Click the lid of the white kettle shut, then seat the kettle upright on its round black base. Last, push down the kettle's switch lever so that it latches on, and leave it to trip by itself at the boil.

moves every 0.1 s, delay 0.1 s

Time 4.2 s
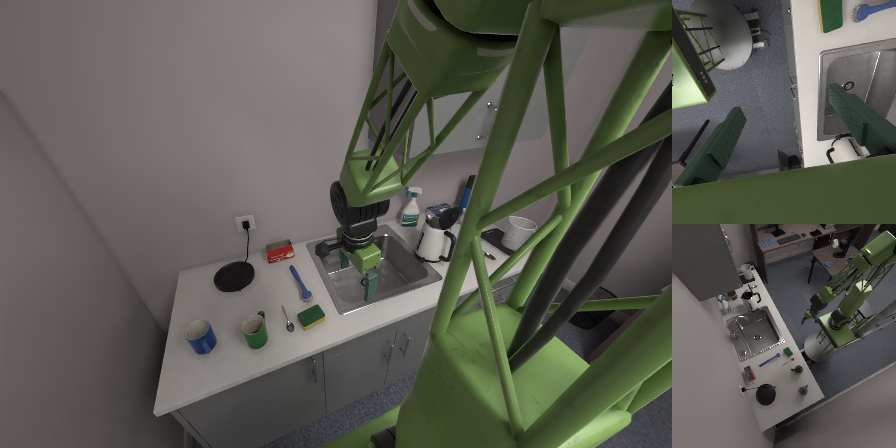C533 R512613360504599511453492588104e532464279

hold
B500500497
B500500487
B500500474
B500500462
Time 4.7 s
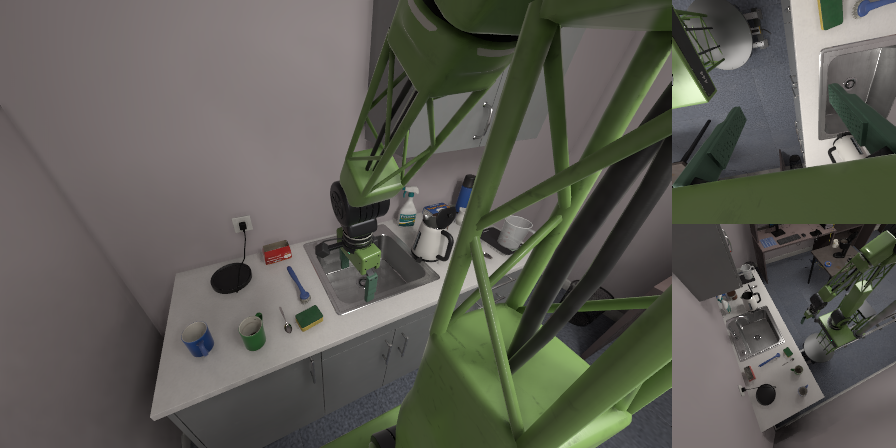C533 R513613360504599511453492588104e532464279

B500500451
B500500441
B500500433
B500500427
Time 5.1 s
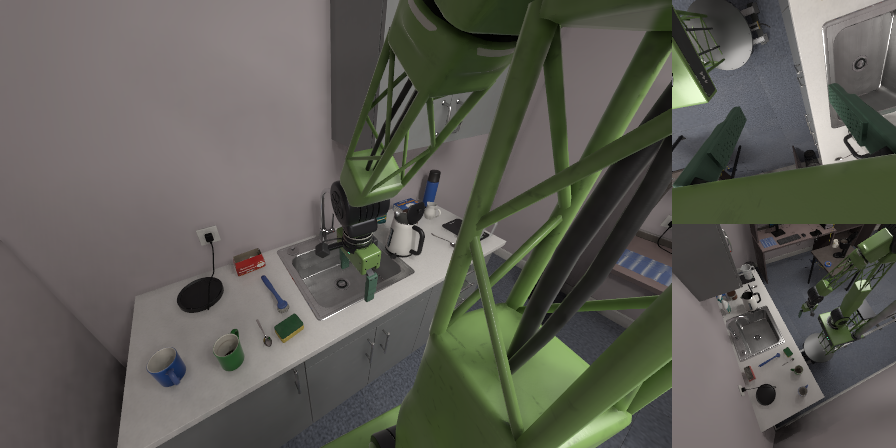C533 R512613360503599511453492588104e532464279

B500500423
B500500422
B500500423
B500500426
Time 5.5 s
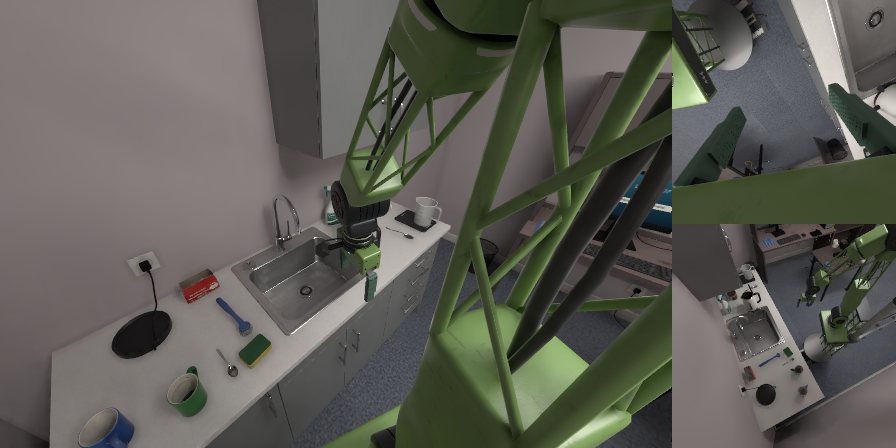C533 R512613360503599510453492588104e532464279

B500500431
B500500439
B500500448
B500500459
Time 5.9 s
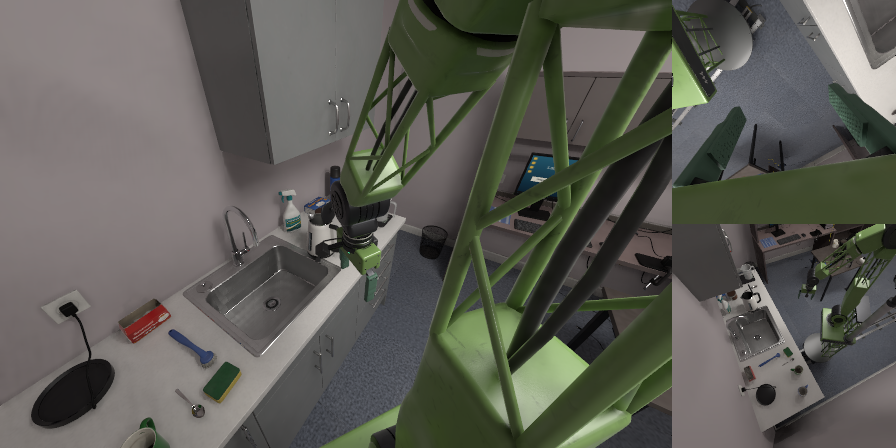C533 R512613360503599511453492588104e532464279

B500500471
B500500484
hold
hold
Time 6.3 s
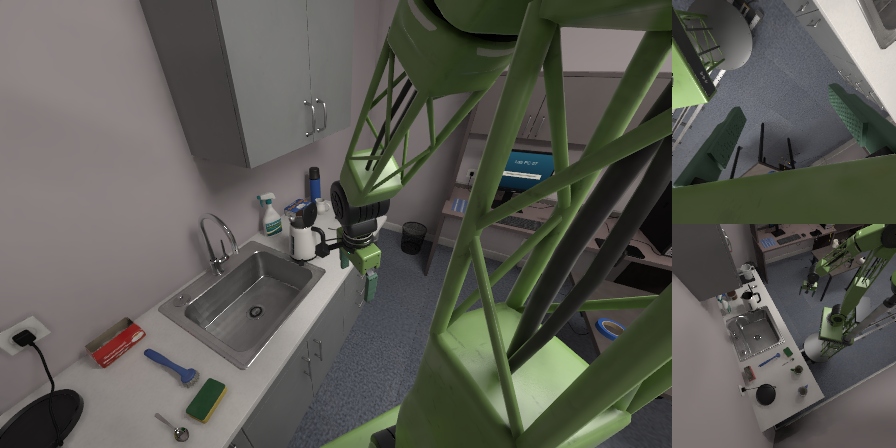C533 R512613360503599511453492588104e532464279

hold
hold
R499502508499503501500
R498504517498506502494
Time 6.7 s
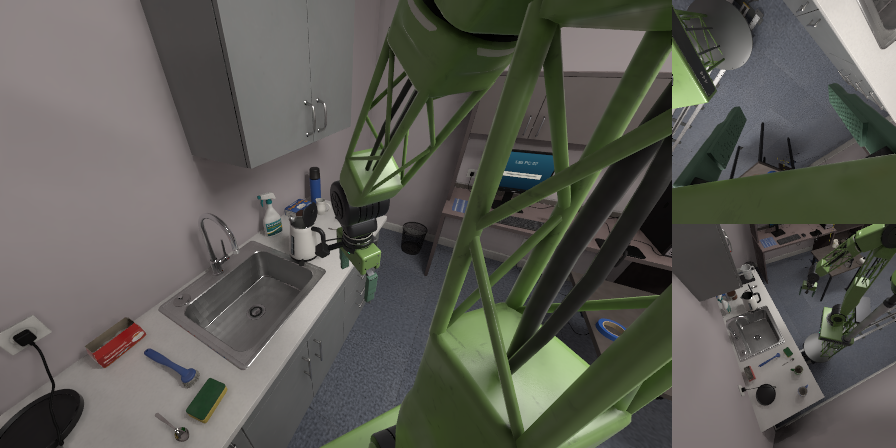C533 R512613360503599511453492588104e532464279

R496508531497510504500
R494511540497513506489
R493513550496515508500
R492515557496516508496
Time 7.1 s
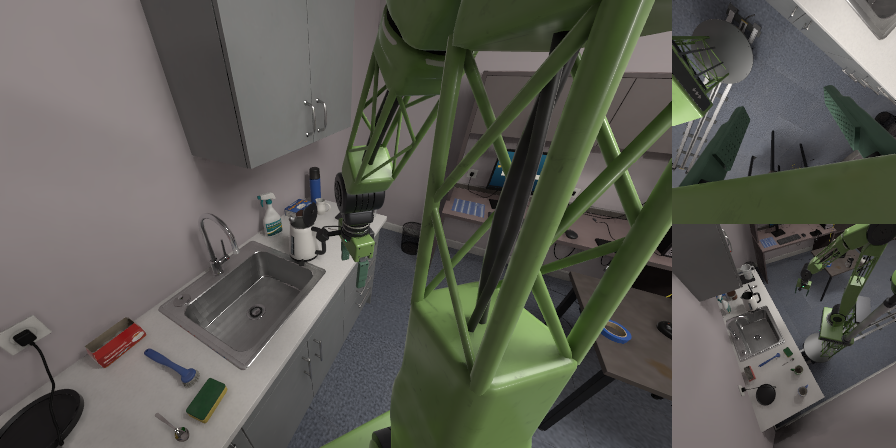C533 R510617377496600505471494596093e528466301

R492515560498516508500
R491515560499516509495
R491514560499516509500
R491514561500515509495
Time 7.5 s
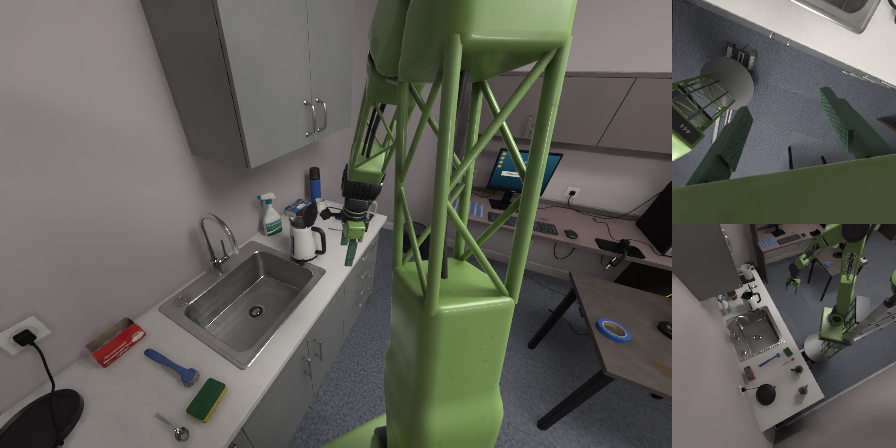C533 R507623400486599503493495600083e526470322

R491514561500515509500
R492514561501515509495
R492514562502514510500
R491514562502513510495
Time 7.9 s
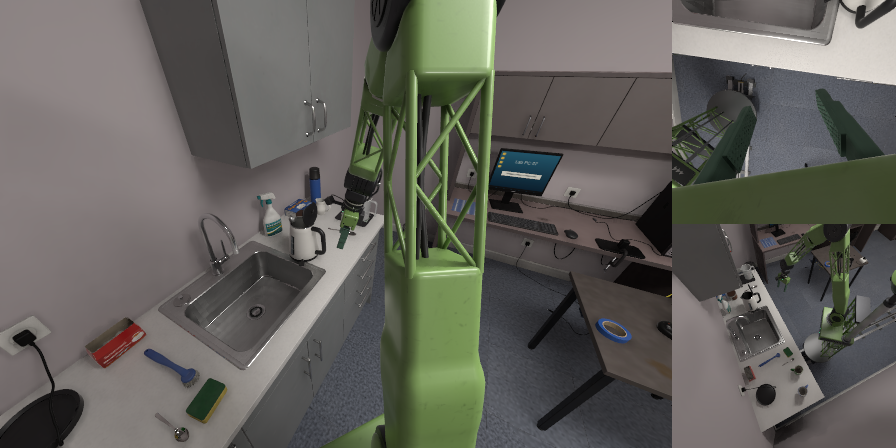C533 R503629426475596507515497599073e526478345

R491513561502513509500
R491514562502514509495
R491513562503513510500
R492513561503512510497
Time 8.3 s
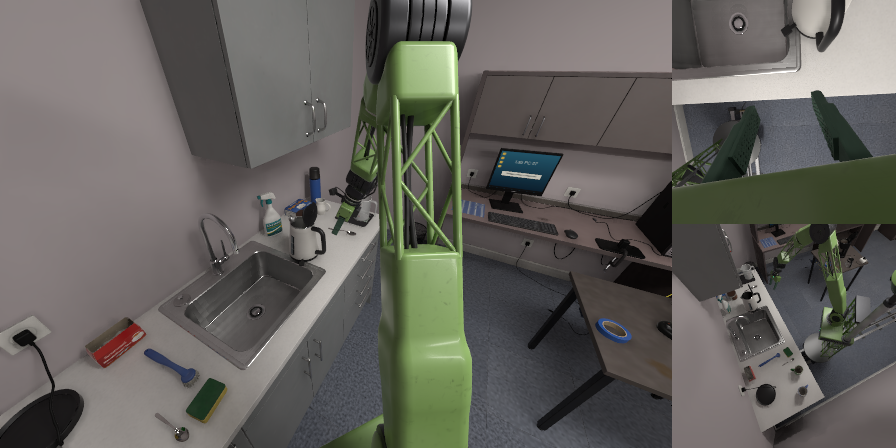C533 R500636456463591516537498593063e528491369

R493511556503511508500
R493509547503510507500
R495506534503507506500
R497503522502505504500
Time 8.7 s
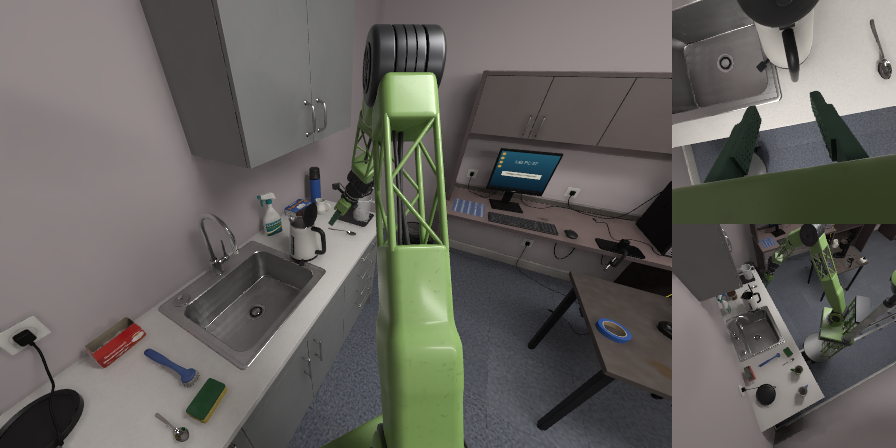C533 R497640475457587524549500587060e528499380

R498501510
hold
hold
hold
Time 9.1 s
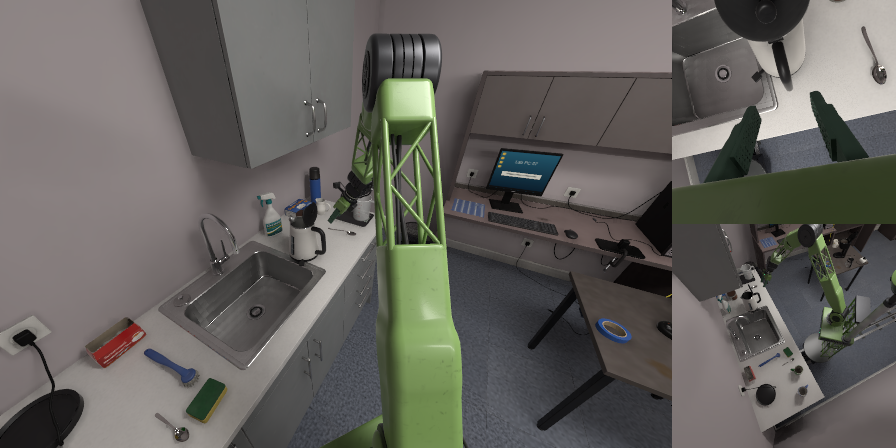C533 R497641479455586526551500586060e528501384

R490499506
R479498514500499500500
R467498521
R461498526500499500500
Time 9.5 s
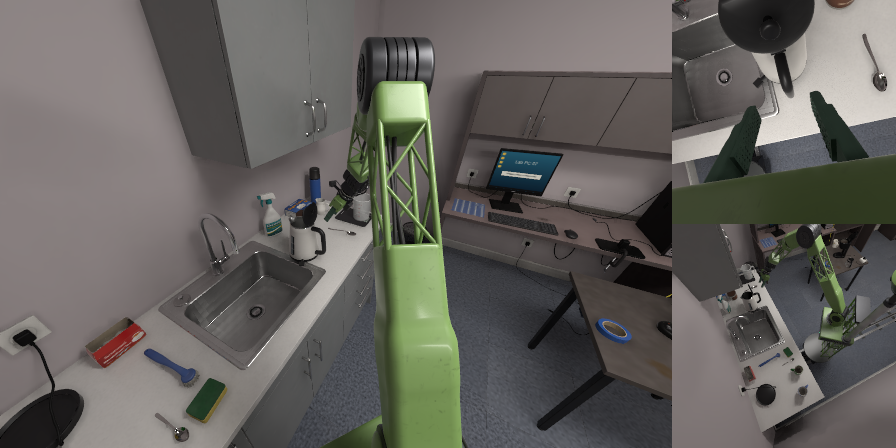C533 R491640483455586526550500586060e526503385

R458498527501499500500
R459498526501499500500
R463500522
R467502519
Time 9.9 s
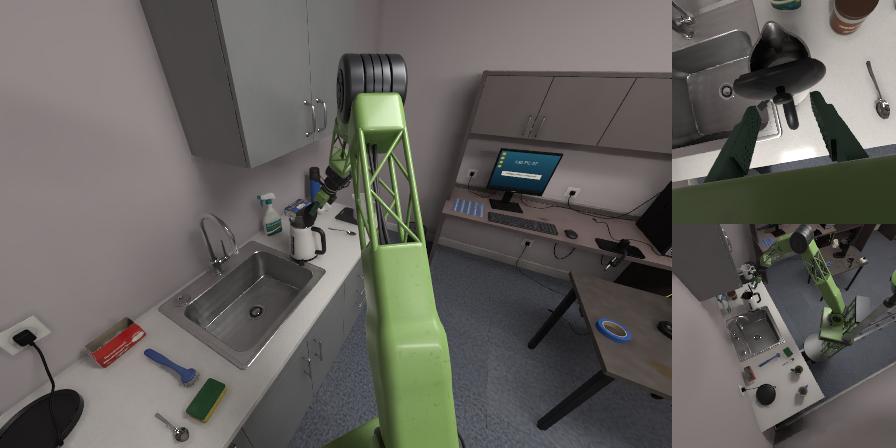C533 R472639495455586525549500587060e514510392

R471507517
R473511516
R475517514
R477522512
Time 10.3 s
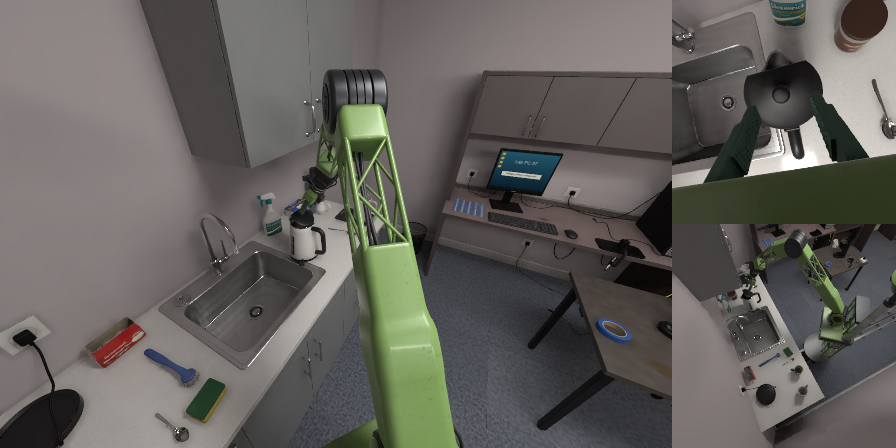C533 R461643501455586526549500587060e509514396

R482524510
R486523508
R491519504
R495516502
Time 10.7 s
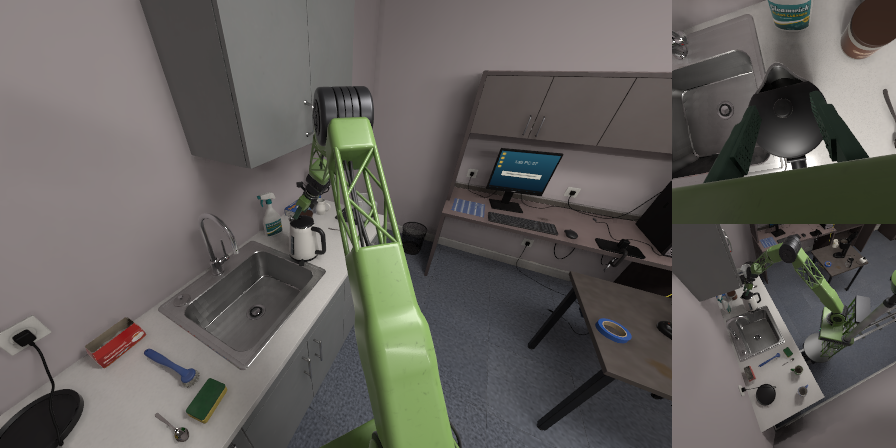C533 R454654505455586526549500587060e502524404

R498512501
R500509500
R500505500
hold
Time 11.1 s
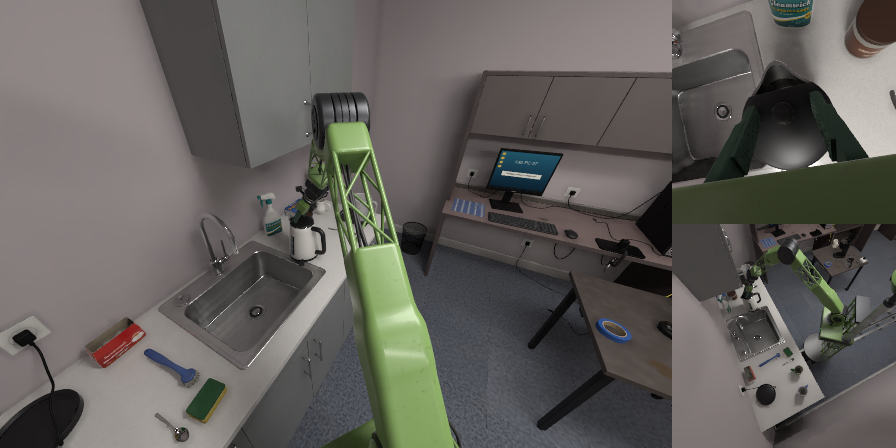C533 R453657505455585526549500587060e502526405

R500503500
hold
R501501500
R506495497
R514490492
R528491484
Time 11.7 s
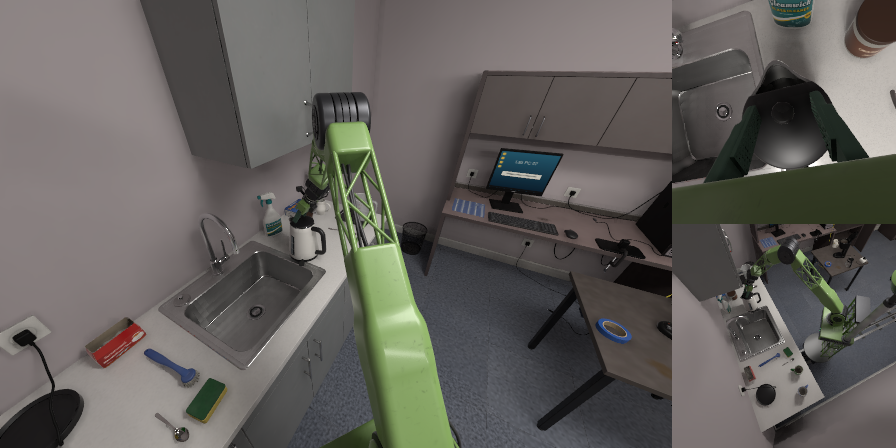C533 R455656504455585526549500587060e504523403

R538497479
R543505476
R541511477
R530523483
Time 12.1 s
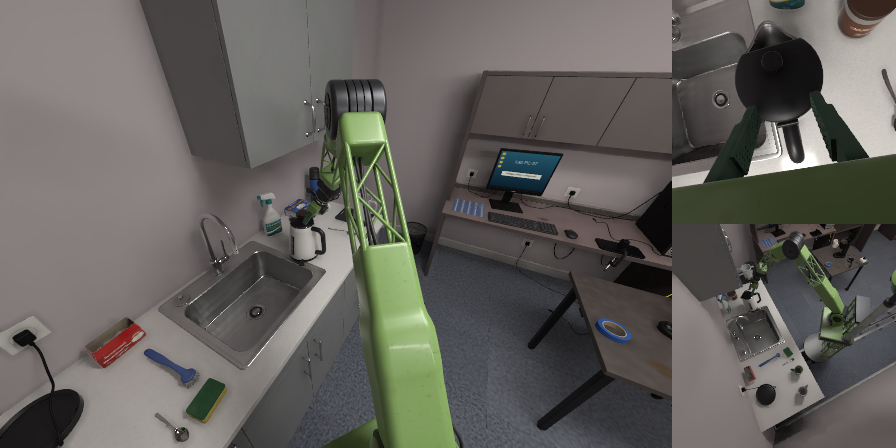C533 R470656495455585526549499587060e513517400

R517534490
R507534496
R503524498
R501511499
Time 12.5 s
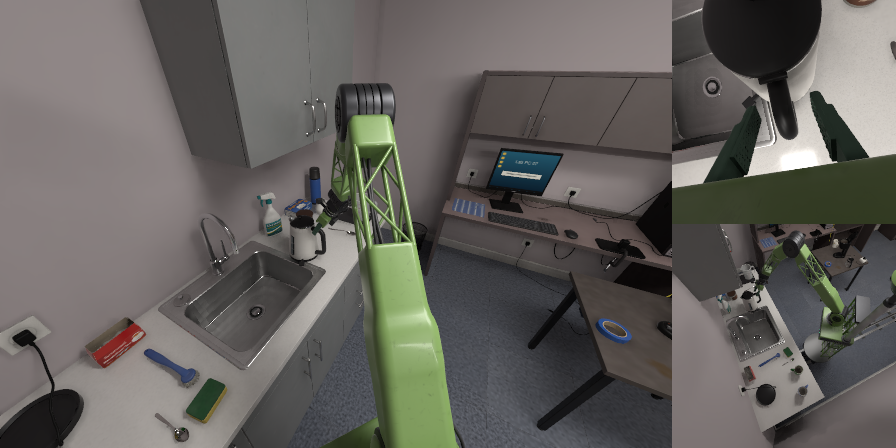C533 R477667491455585526549500587060e515522404

hold
R500500500
hold
R499501500
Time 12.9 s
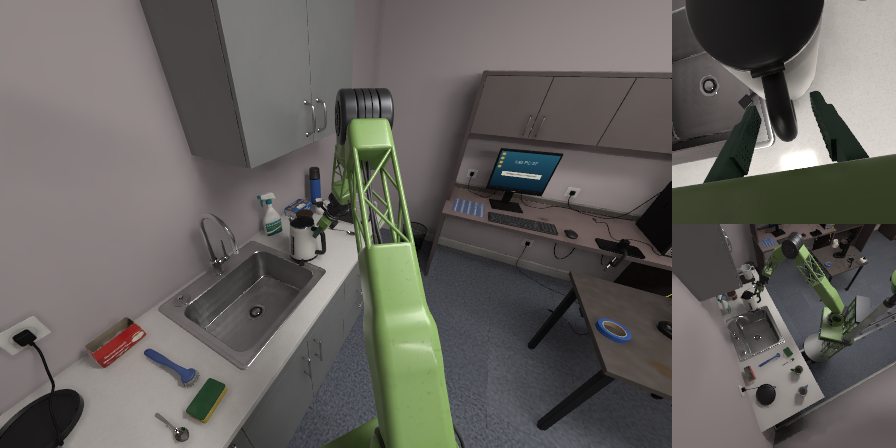C533 R477670491455585526549500587060e515524406

R496508502
R493517503
R491522505499500500500
R490520505
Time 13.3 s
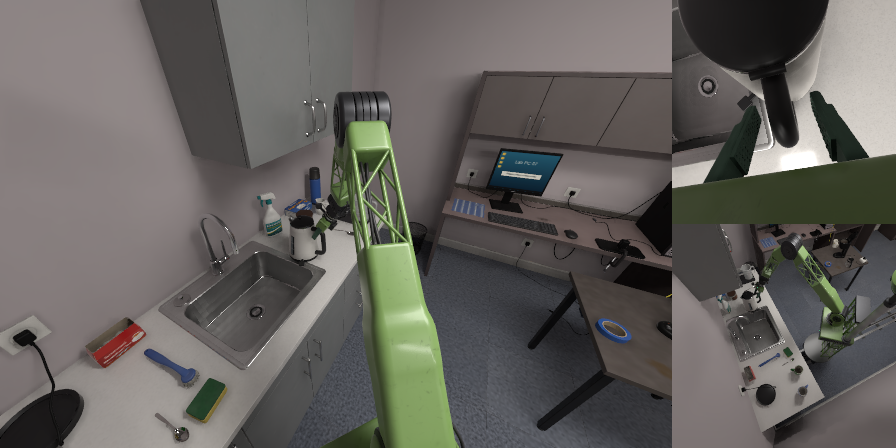C533 R475675492455586526549500587060e513528409

R491514504
R492509504
R495504503
R498501501
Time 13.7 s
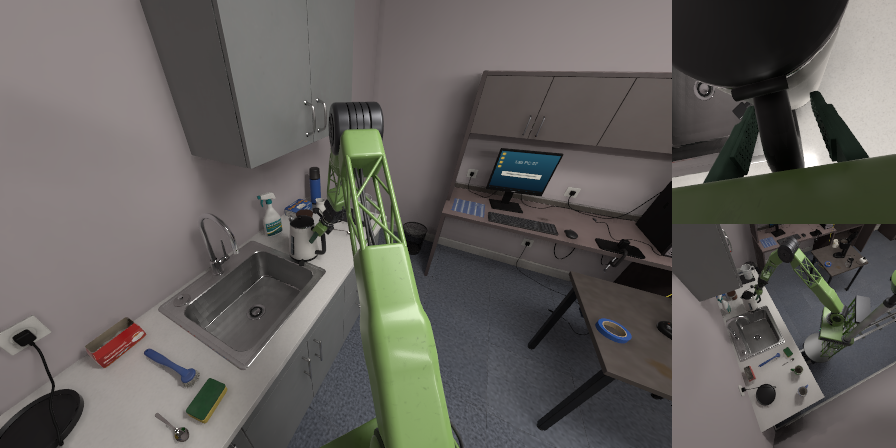C533 R472680494455586525549500587060e511532412

hold
R499501501500500500460
R500501501500500500460
R500500501500500499460
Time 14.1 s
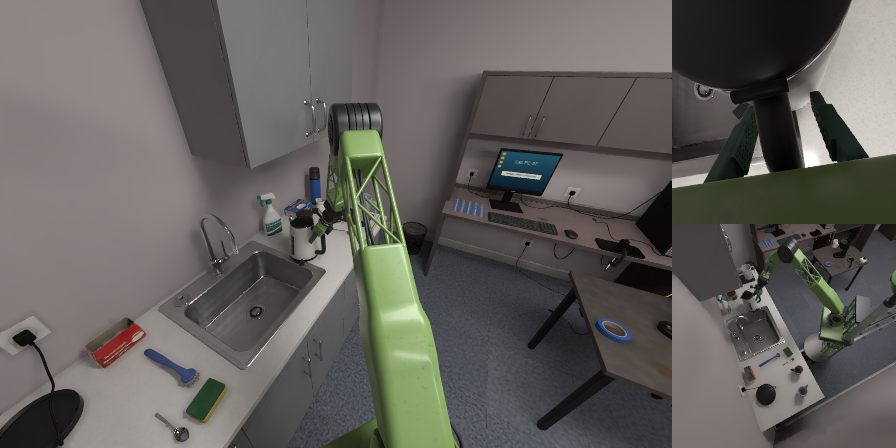C533 R472680494455586525549501587058e511532412

R500500500500500500460
R499500500501500500467
R500500500
hold
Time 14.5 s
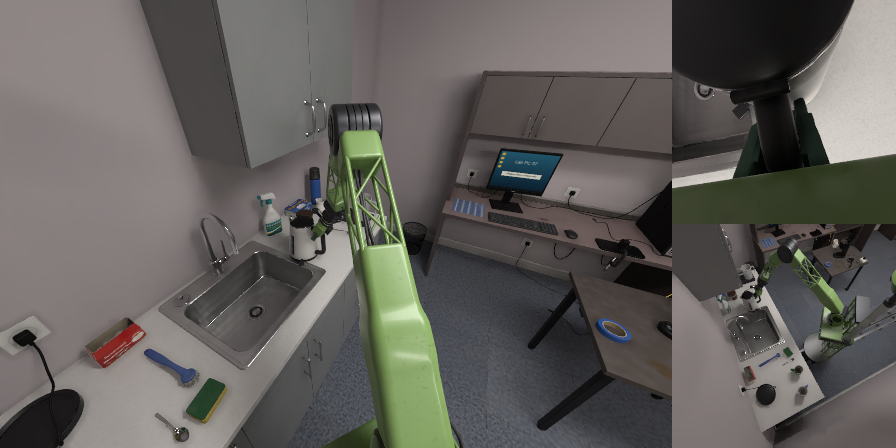C533 R472681494455586525549501587024e511532412

hold
hold
hold
R500495500
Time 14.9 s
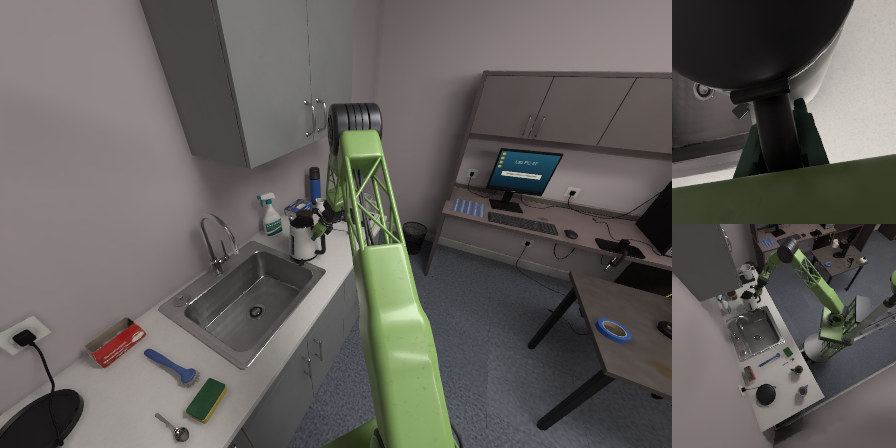C533 R472681494455586525549500587024e511532412

R500489500
R500480500
R499470499
R498463496
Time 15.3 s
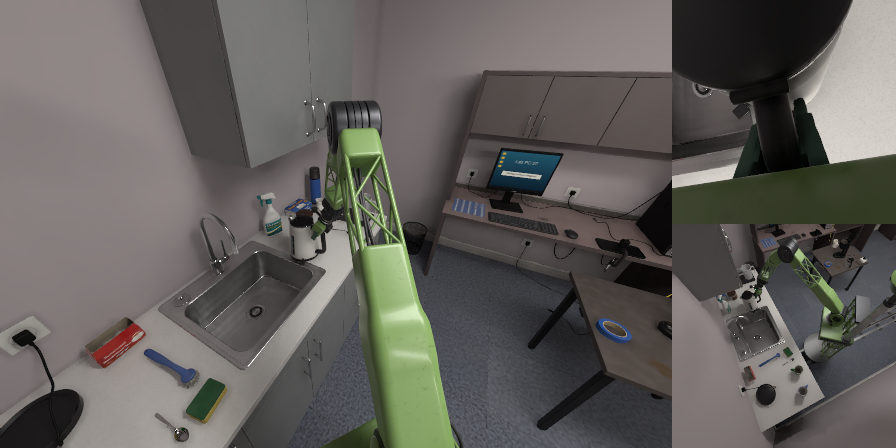C533 R472677493458588524549500587023e510528408

R500458490502500503500
R499462478
R498468466
R497477455
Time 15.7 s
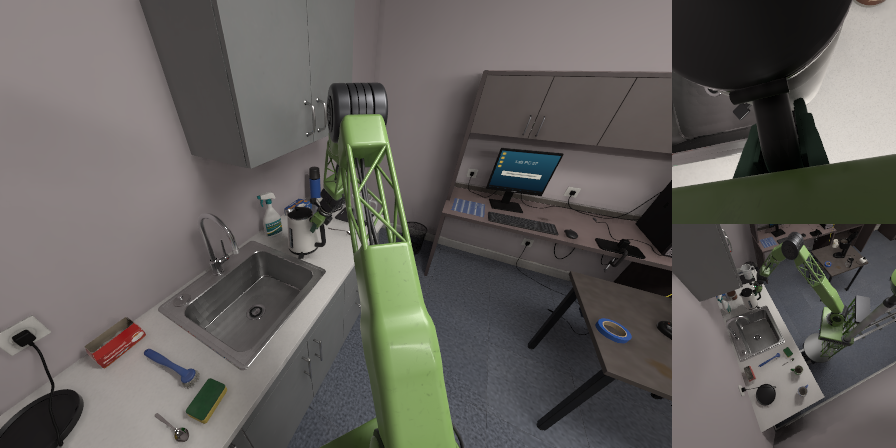C533 R471664488458587525549499587023e511519401

R498481450501500502500
R497482447
R496483446
R497483447
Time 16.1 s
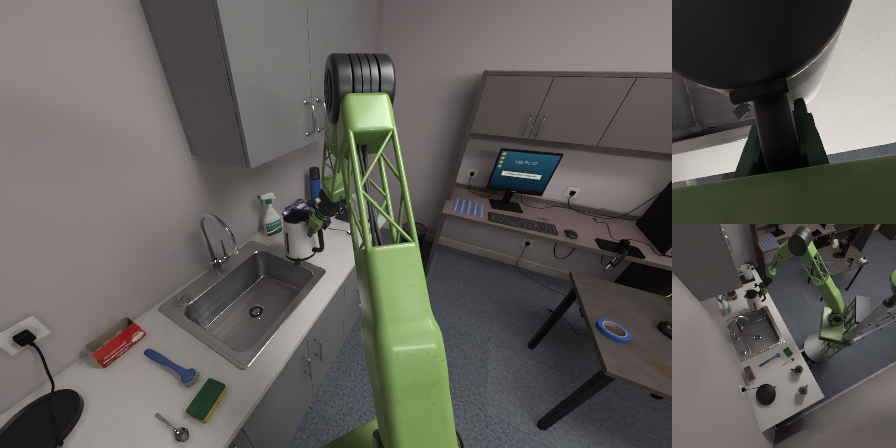C533 R470657468458587525549498587023e510507388

R497483448
R497483450
R497485455
R498487463
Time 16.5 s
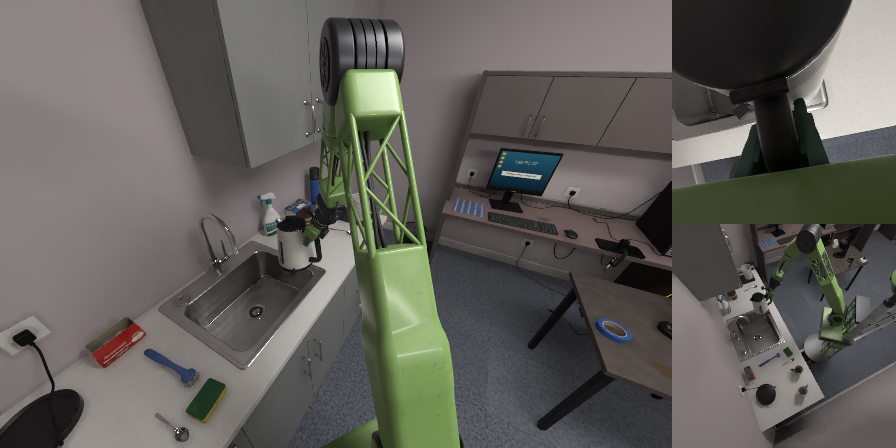C533 R469652443458587525549499587023e509495371

R499488469
R498489477
R498491484
R499493492
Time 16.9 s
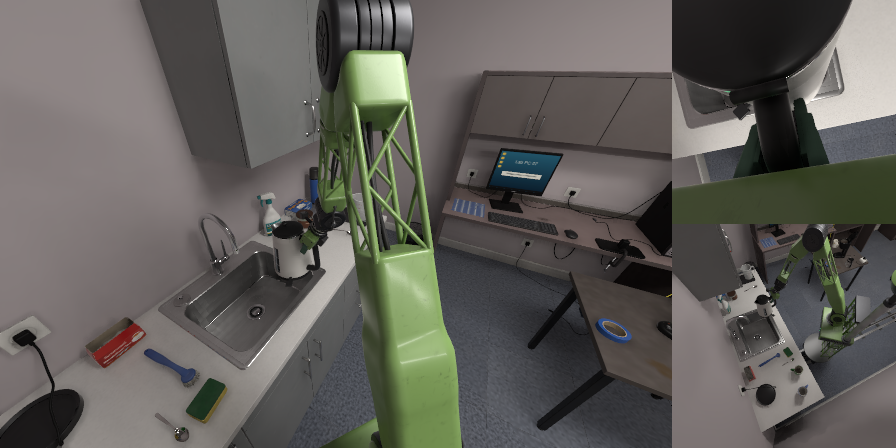C533 R468649431458587525549499587023e509490364

hold
hold
R500495500502500504500
hold
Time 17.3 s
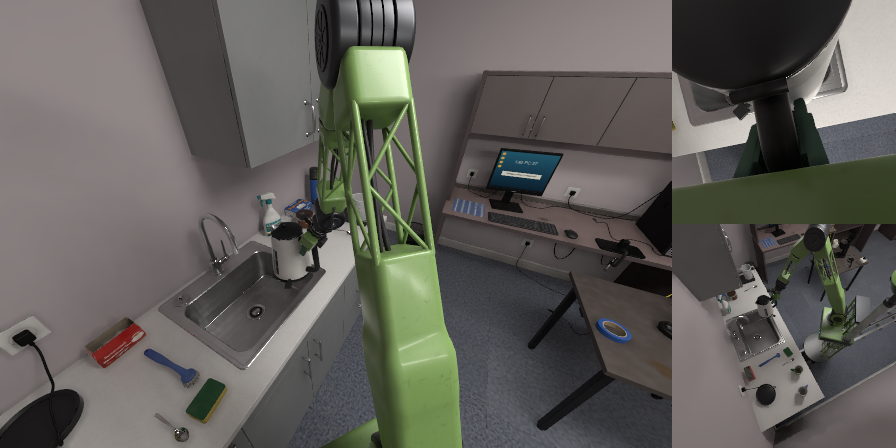C533 R468649430458587525549499587023e509490364

hold
B500500501
R500494500502500504500 B498499506
B496496516
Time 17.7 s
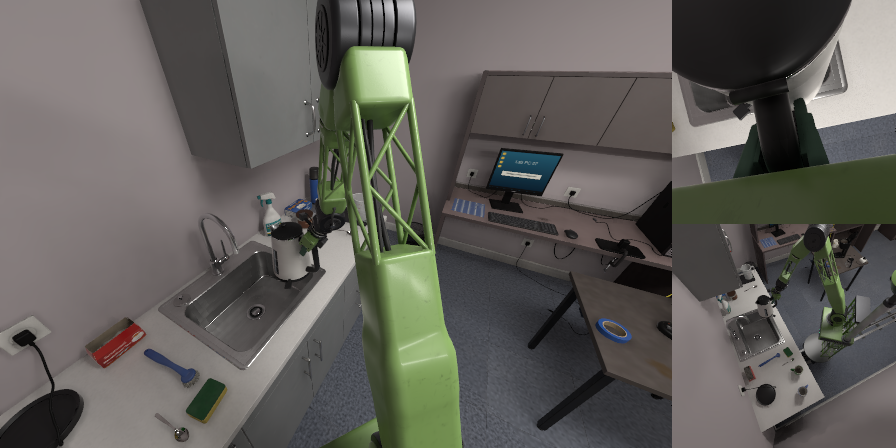C533 R468649430457587525549499587023e509490364

B493493528
B489492540
B485490550
R500494499502500503500 B482488559
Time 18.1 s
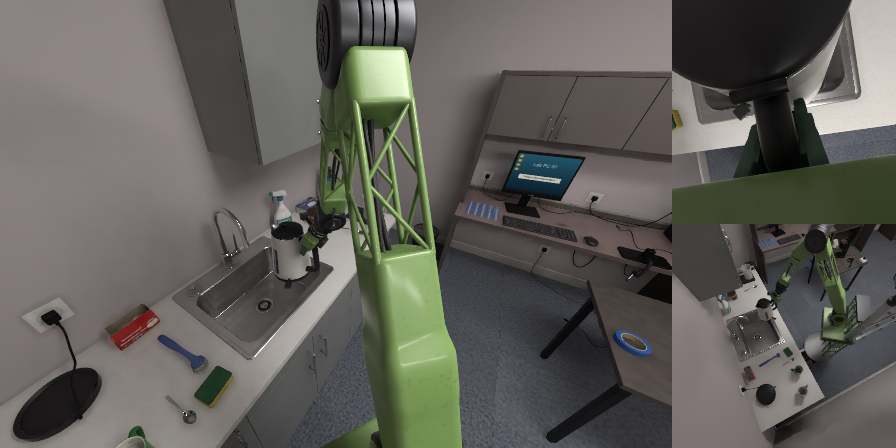C533 R468649430457586526549499587023e509490364

R501495500 B478486567
B475486573
B473486577
B471487578
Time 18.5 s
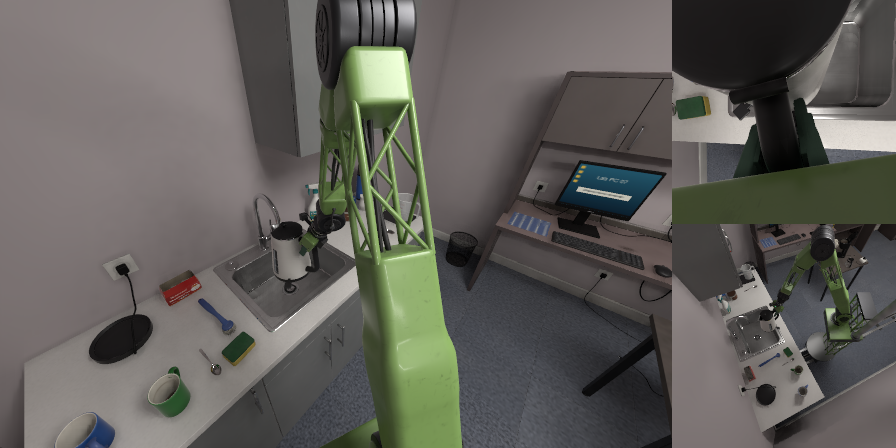C533 R468649430457586526549499587023e509490364

B469489579
R500494499502500502500 B469491578
B469493575
B471495569
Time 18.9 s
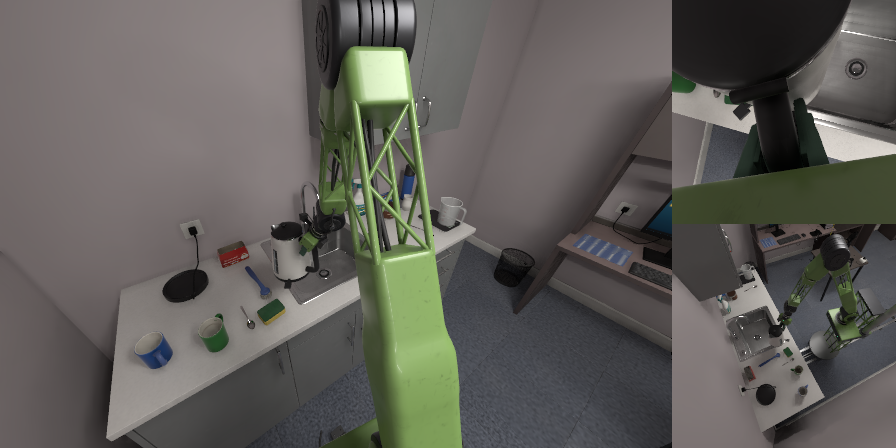C533 R468649430457586526549498587023e509490364

R500494500502500503500 B474497562
B477499554
B481500544
R501495500 B485500534
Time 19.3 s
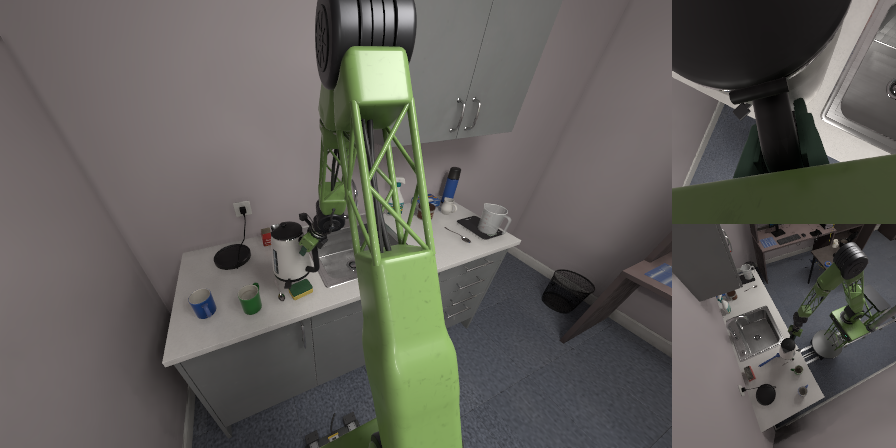C533 R468649430457586527549497587023e509490364

B491500522
B496500510
hold
hold
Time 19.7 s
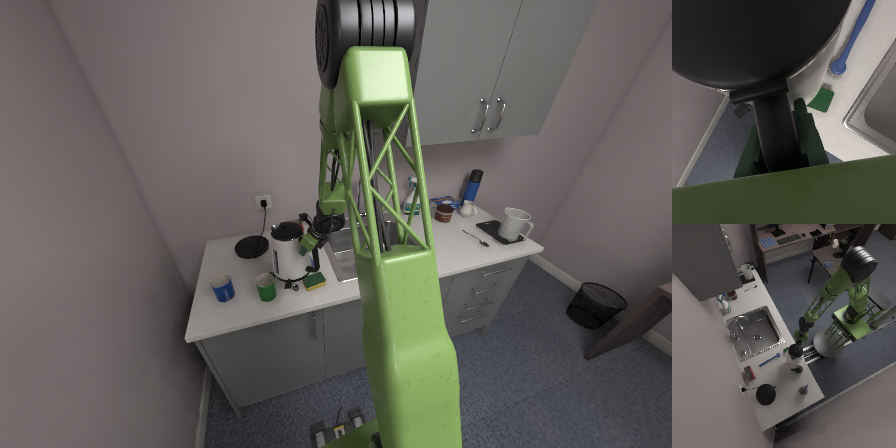C533 R468649430457586527549497587023e509490364

hold
hold
R496496502502501502500
R490496505
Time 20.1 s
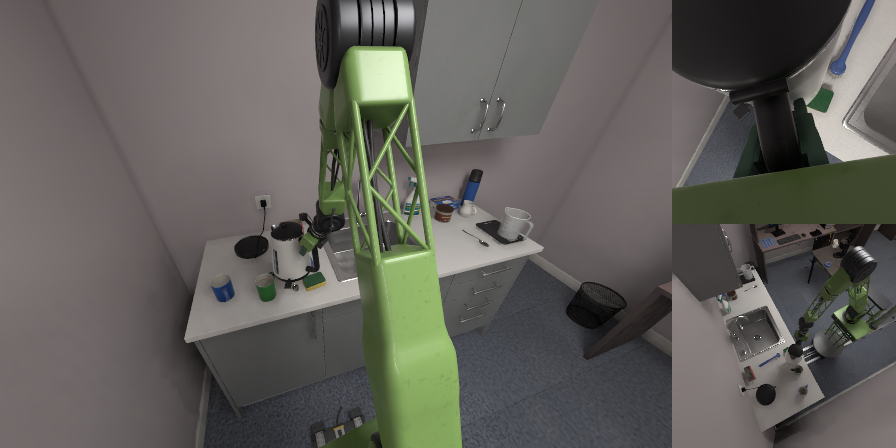C533 R468649430457586527549498587023e509490364

R480496508501502503500
R474496512501502504500
R467495517502503503500
R460494518501503503500
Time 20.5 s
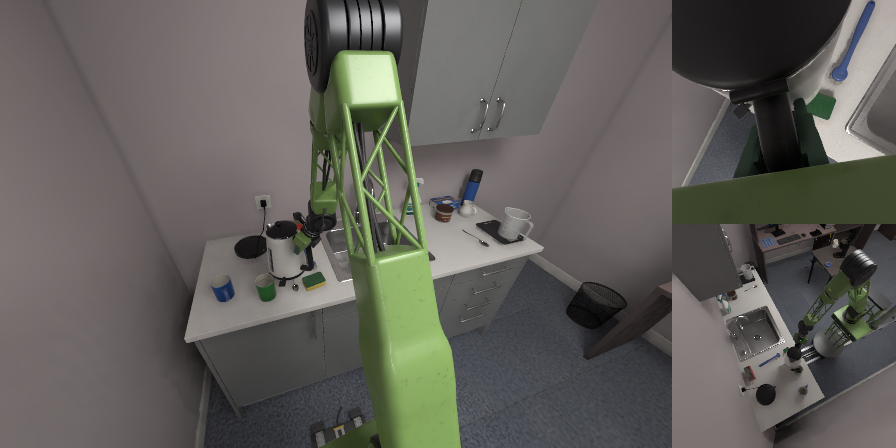C533 R459649434459586529553497585023e501492366

R454494521501504504500
R451495523501504504500
R449494524501505504500
R449493524501504504500
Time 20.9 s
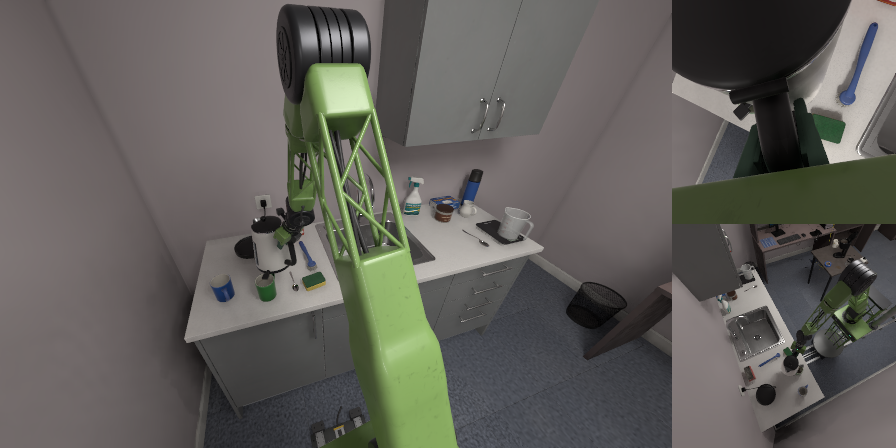C533 R440650444461586531559497581023e489498369

R450493524502504504500
R451493524502504503500
R455492521501504503500
R460491520501503504500
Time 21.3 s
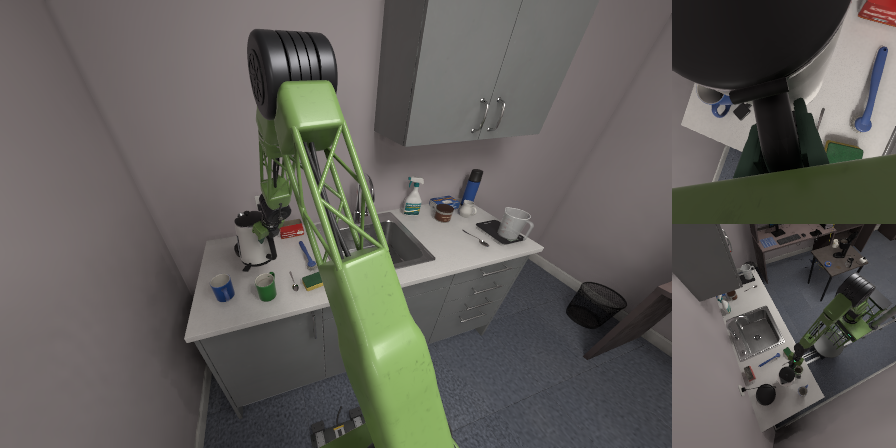C533 R422650452462586534564497577023e480503371

R463490520501503504500
R463490520502504503500
R463491519502504502500
R464490519502503503500
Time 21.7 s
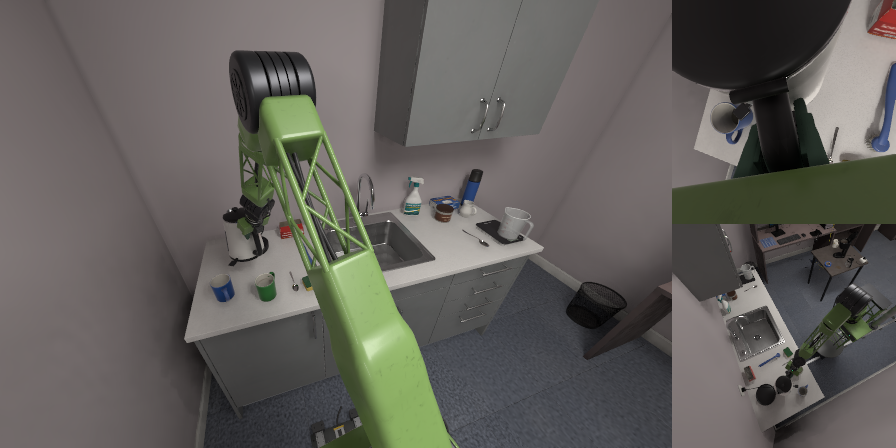C533 R406651460463586536568499573023e471509374

R463491522502504503500
R461494525502505503500
R464500525502506503500
R469508528502508503500
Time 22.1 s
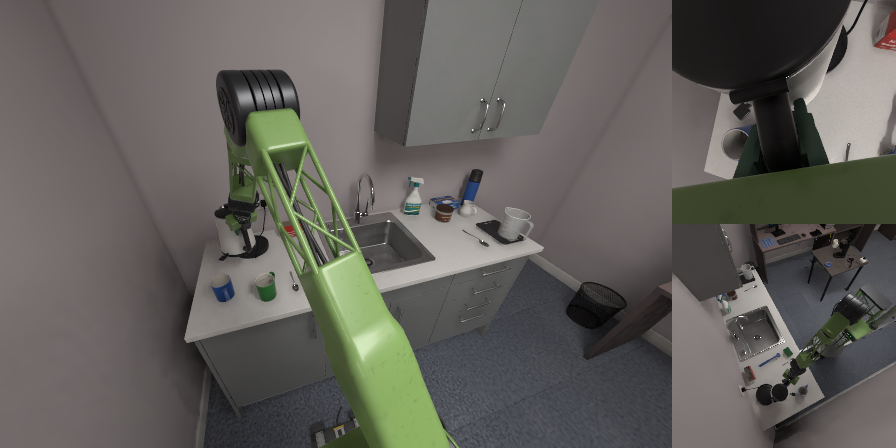C533 R393652468465586538573499569023e462516377

R475514530502509503500
R480520531502510504500
R482524531502510504500
R487524527502510503500
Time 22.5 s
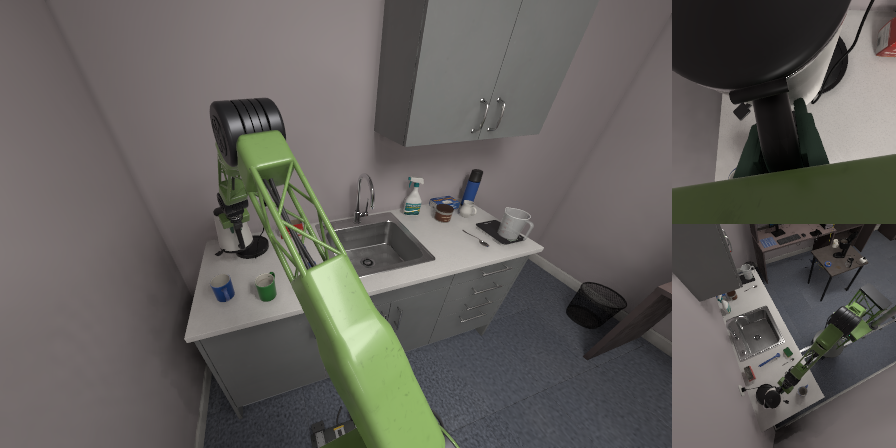C533 R383662483471586543583500556023e451532387

R490519524502509503500
R492513517503506504500
R496508513502504503500
R498501509
